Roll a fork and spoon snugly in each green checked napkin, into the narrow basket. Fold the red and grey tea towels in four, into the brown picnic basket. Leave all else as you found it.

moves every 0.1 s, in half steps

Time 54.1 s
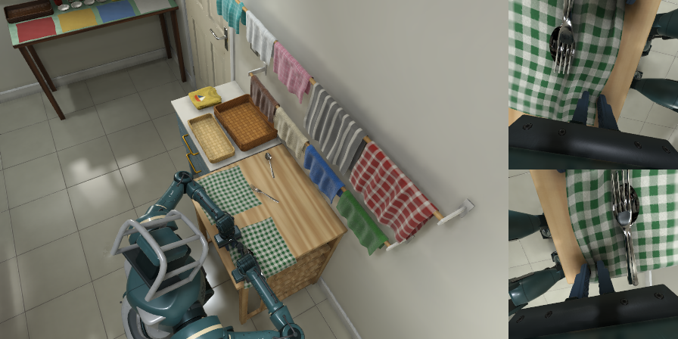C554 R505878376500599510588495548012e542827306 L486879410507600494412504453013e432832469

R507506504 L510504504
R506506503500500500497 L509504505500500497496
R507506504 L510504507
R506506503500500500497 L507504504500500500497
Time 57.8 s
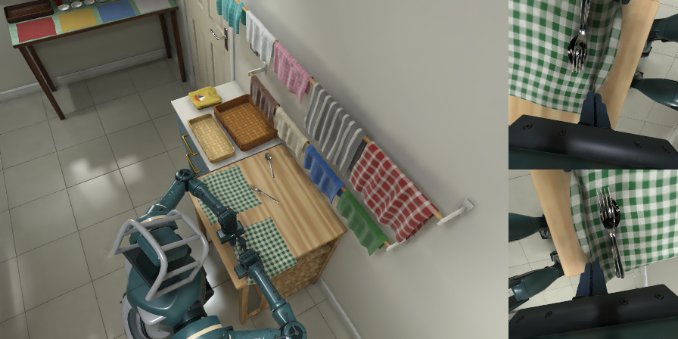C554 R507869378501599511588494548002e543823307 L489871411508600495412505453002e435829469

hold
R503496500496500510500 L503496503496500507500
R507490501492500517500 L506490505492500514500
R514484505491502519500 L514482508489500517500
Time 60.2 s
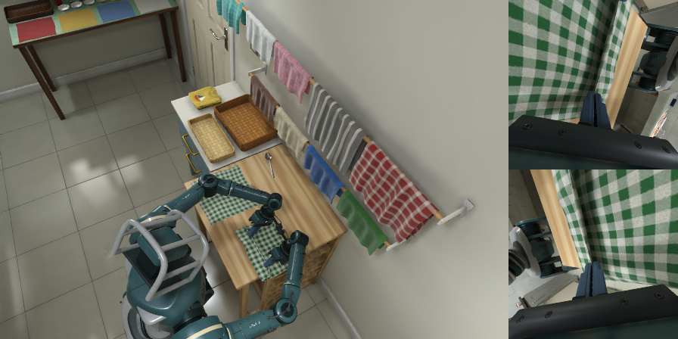C554 R527872388442579479570561537002e537826327 L508873422451579463430439463002e462821457

R501502499499500501500 Le507498496
hold
L499500501
hold
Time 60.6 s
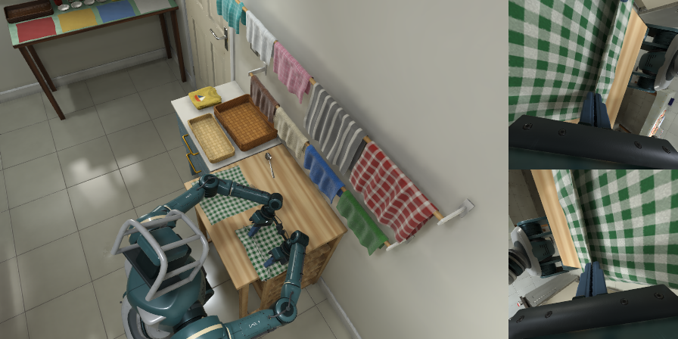C554 R527872387442578479569562537002e537826327 L508873423450578463430438463002e463820457

R504504498 L500504503
R507510501 L504510504
R510516504 L507516507
R510518504 L509518508
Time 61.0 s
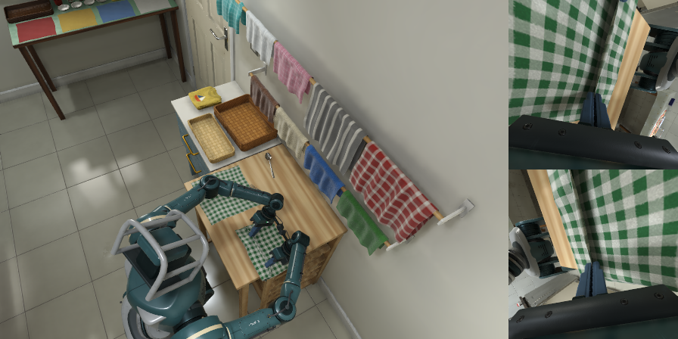C554 R528874388441578479569562537002e536826329 L509875423450578463430438463002e463821456

R509514503 L506516505
hold
hold
hold
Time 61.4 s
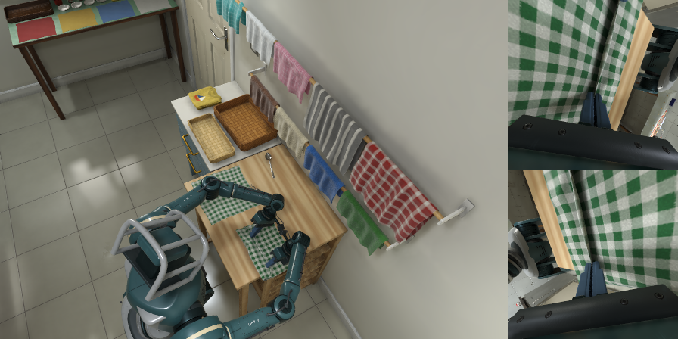C554 R529875389442578479569562537002e535826330 L510877424450578463430438463002e464822455

R501500499499500499510 L499500501501500501510
R501500499499500501505 L499500501501500501505
R501502499500500500503 L500500500500500500508
R500504500
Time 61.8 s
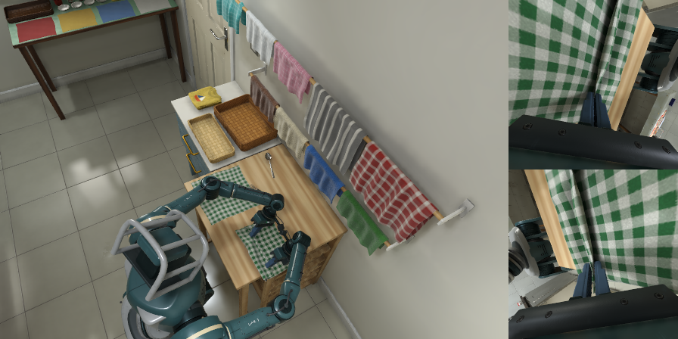C554 R529875388441578479569562537008e535826330 L510877424450578463431438463002e464822455

R500502500 L500498500
hold
hold
hold
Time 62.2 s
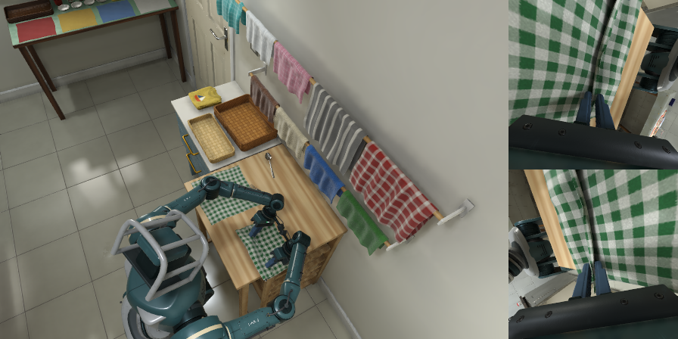C554 R529875388441578479569562537009e535826330 L510876424450578463431438463010e464822455

hold
hold
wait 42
R500502500500500500505 L500500500500500500504
hold
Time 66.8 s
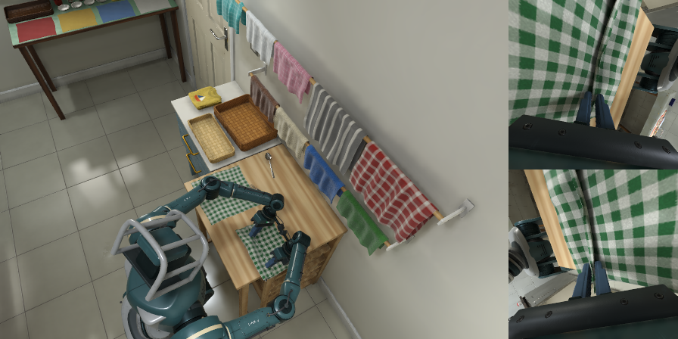C554 R529875388441578479569562537009e535826330 L510876424450578463431438463012e464822455

hold
hold
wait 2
R506504503 L504500504
R509504505 L509500505
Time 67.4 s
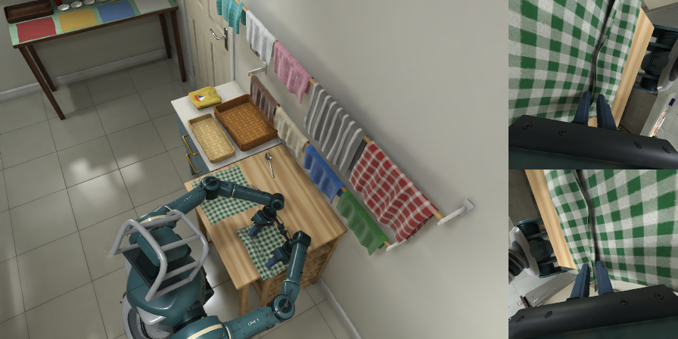C554 R530874389441578479569562537013e535826330 L511876424450578463431438463014e464822455

R514506508 L514500508
R519506509 L517500508
R519506509 L519502509
R517504508 L517502508
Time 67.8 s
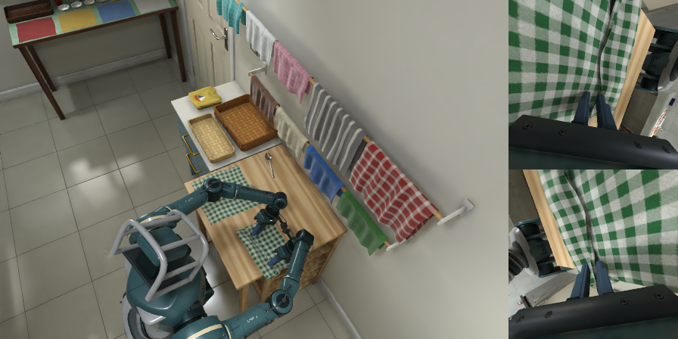C554 R533874390441578479569562537013e534825334 L514876426450578463431438463014e467821452

R517500508 L514496508
R514494508 L513488507
R510484507 L512480508
R509476505 L509476505
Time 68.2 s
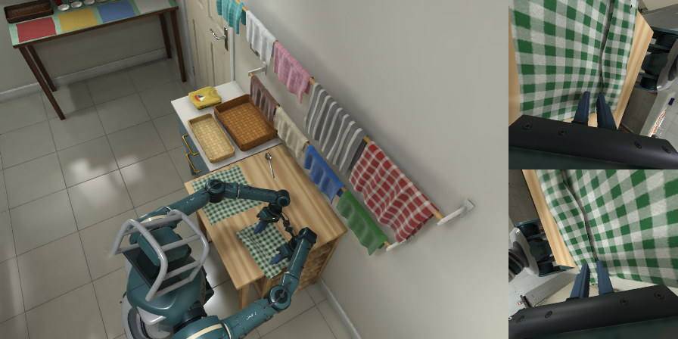C554 R536872392441578479569562537014e532823338 L517873428450578463431438463014e470820450

R509476505 L507476504
R506482503 L504484501e507484498
L503492500e503484500
R501498501
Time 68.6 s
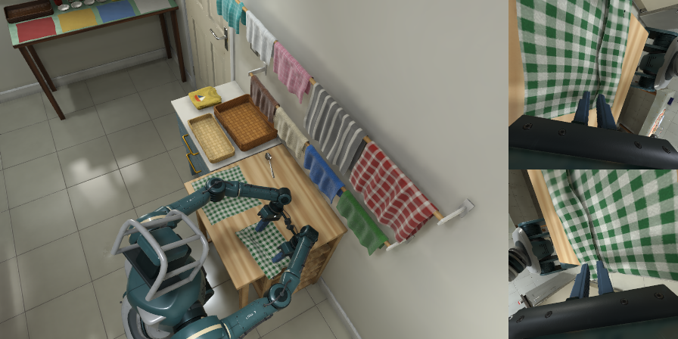C554 R537869392441578479569562537014e532821339 L518870428450578463431438463014e471817450

R501500501
hold
R500500500501500499503 L500500500501500499503
R501502501513500495500 L501500501503500494500
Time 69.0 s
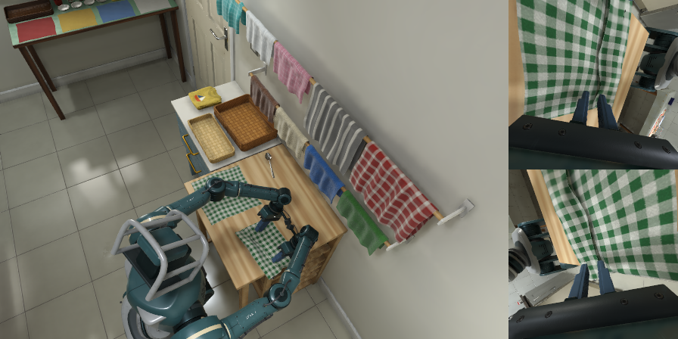C554 R537869393442579480570561538017e532821339 L518870428451579463430439463017e470817450

R503502500524498492500 L501498501504500490500
R504500498531498491500 L501496501504498487500
R504498496531498491503e530506427 L499492501504498487503
R504498493531498491500 L497488503504498487500
